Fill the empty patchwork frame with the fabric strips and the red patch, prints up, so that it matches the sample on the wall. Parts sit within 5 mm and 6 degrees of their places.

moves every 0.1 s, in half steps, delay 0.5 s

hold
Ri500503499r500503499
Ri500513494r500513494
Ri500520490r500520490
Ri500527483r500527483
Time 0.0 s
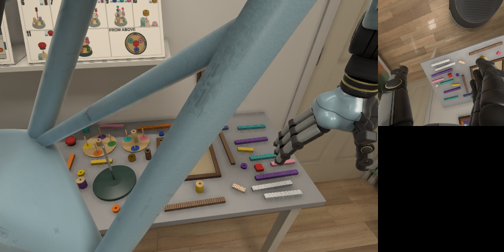C539 R573593339500600500403500524152t500408676i530590678m500590678r470590678e513452271

Ri500521485r500521485
Ri500513490r500513490
Ri500507494r500507494
hold
Ri500501499r500501499
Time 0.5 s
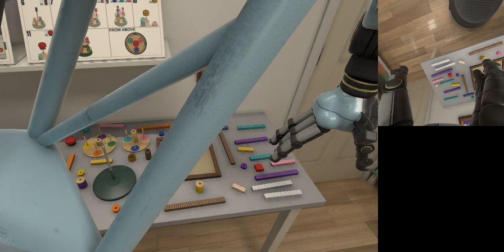C539 R573593339500600500403500524152t500407676i530615665m500590678r470615665e513452271

R500500506500498500500t500504500m500497500
R497498516500496502500t500507500m500493500
R495498526500494502500t500510500m500490500
R496498532500494502500t500510499m500490499
R494498540500492500500t500509499m500490499
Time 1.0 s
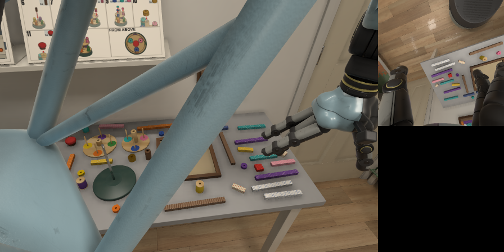C539 R573593339500600500403500524152t500407676i530625657m500590678r470625657e513452271

R491500550500488502500t500508500m500490500
R491502558500486502500t500507500m500490500
R491504560502486502500t500506500m500490500
R491506562502486502500t500507500m500489500
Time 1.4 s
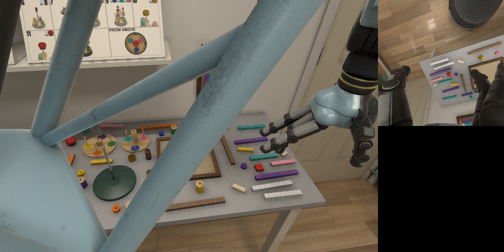C539 R573593343499600500402499521141t500416676i530625657m500581679r470625657e515453273

R491508564500484500500t500507500m500489500
R490514566500484500500t500508499m500489500
R489520563500486502500t500509499m500489500
R491524560502486502500t500509500m500489497
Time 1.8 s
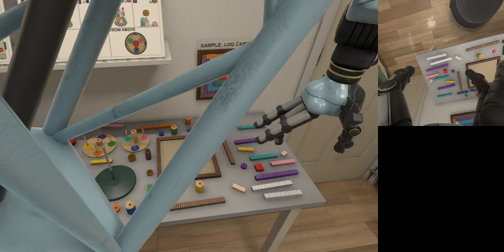C539 R571594356497600500401497511116t500427676i530625657m500566678r470625657e519457278

R491528560502486502500t500509500m500489492
R491536554500488502500t500509500m500489487
R491544548500490500500t500509500m500490486
R494552540502490500500t500509499m500490491
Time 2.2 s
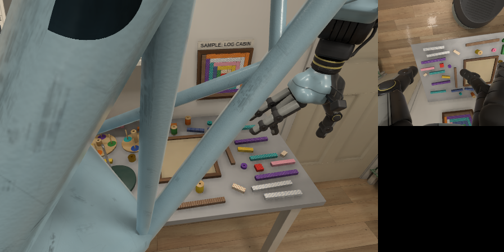C539 R569596368496600499400496501097t500434676i530625657m500554678r470625657e524463286

R494552536502490500500t500510494m500490496
R494556532502492500500t500511489m500491499
R497560526500494500500t500511485m500494499
R497564518500496500500t500510487
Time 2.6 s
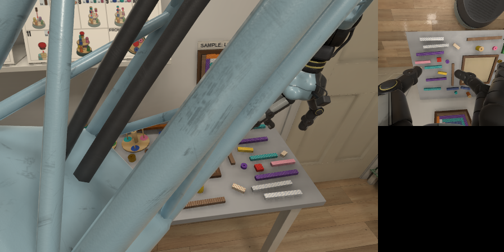C539 R567604381494600499401494490068t500446676i530625657m500537665r470625657e529471295

R497566516t500509492
R497564514502498500500t500507497
R497564510502496500500t500506500
R500564508t500498503m500499500
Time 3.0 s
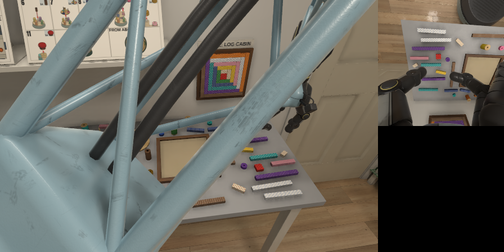C539 R566616388494600498401493484043t500460666i530625657m500526661r470625657e534479302

R500564506t500504501
R500560506
R498558502t500504499
R498552502500498498500
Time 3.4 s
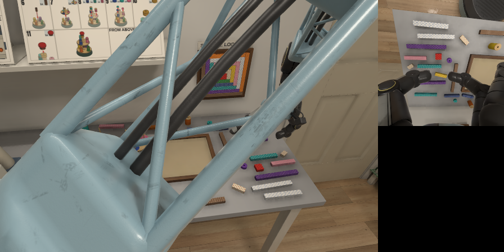C539 R565629391493600499402493482033t500469657i530625657m500525660r470625657e539488308

R500542502
R500532502
R500528500
R500520498
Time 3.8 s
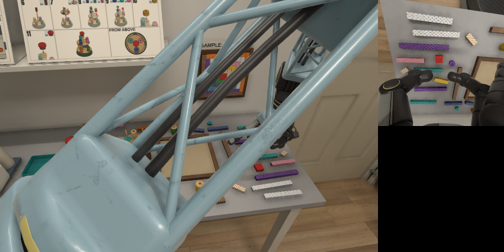C539 R565643392493600499402493482029t500472658i530625657m500524660r470625657e542496313

hold
R500500500
hold
hold
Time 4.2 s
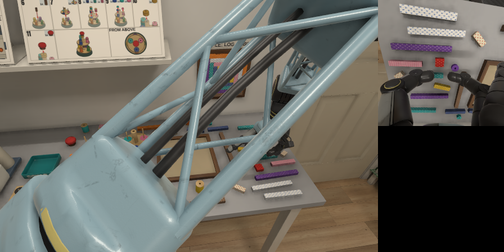C539 R565651392494600498402494481028t500473658i530625657m500524660r470625657e543501316

R500506498
R498516496500502502500
R498526498
R500530500
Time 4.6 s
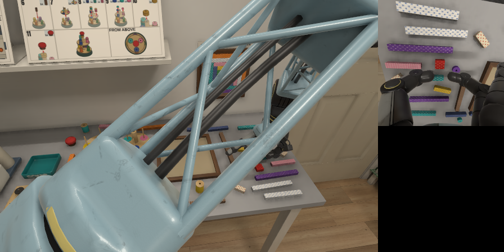C539 R565653392494600499402494481028t500473658i530625657m500524660r470625657e543501316

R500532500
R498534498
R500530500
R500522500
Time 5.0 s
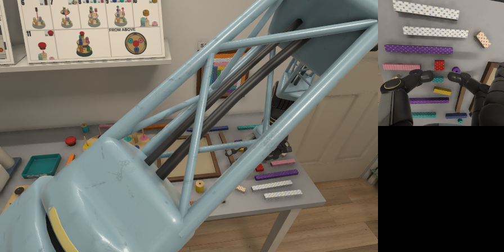C539 R565657392493600499402493482028t500473658i530625657m500524660r470625657e544503317

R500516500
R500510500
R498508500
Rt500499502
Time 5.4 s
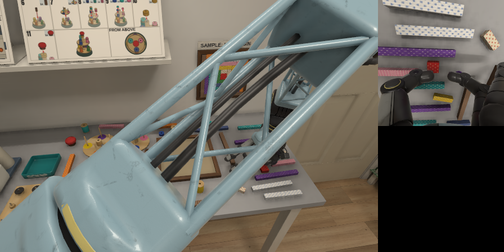C539 R565663392493600498402493482028t500473658i530625657m500524660r470625657e546508319

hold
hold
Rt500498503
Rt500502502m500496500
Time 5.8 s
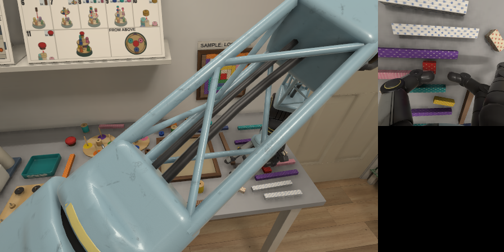C539 R565665392494600499402494482027t500474656i530625657m500524660r470625657e546509320

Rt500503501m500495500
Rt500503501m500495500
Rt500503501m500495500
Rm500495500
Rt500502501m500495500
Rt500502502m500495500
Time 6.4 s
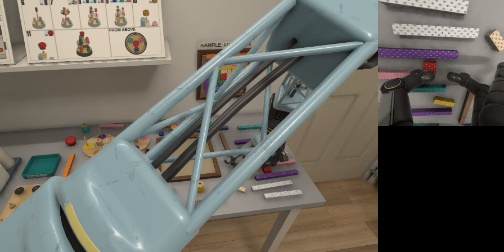C539 R565665392494600499402494482022t500476657i530625657m500521660r470625657e546509320

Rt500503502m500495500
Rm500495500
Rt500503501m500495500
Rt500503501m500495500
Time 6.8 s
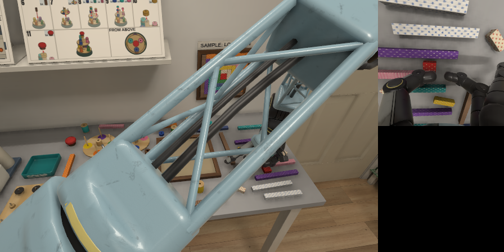C539 R565665392494600499402494482013t500479656i530625657m500516660r470625657e546509320

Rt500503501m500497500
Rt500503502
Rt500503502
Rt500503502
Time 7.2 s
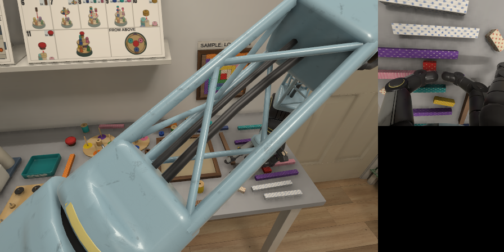C539 R565665392494600499402494482002t500483656i530625657m500509660r470625657e546509320

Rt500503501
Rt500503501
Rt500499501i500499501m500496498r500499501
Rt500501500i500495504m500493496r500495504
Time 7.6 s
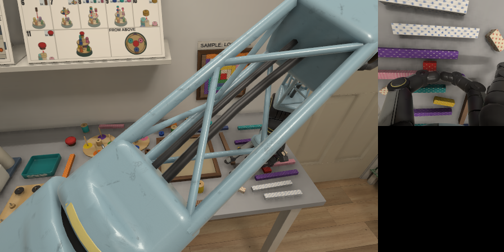C539 R565665392494600499402493482000t500487656i530625657m500507661r470625657e546509320

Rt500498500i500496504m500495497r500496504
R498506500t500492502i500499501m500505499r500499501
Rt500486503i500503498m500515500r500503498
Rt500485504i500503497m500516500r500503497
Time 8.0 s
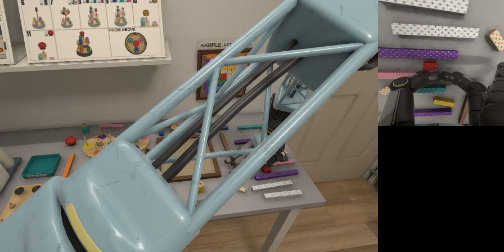C539 R565665392493600499402493482000t500489657i530625657m500509661r470625657e546509320

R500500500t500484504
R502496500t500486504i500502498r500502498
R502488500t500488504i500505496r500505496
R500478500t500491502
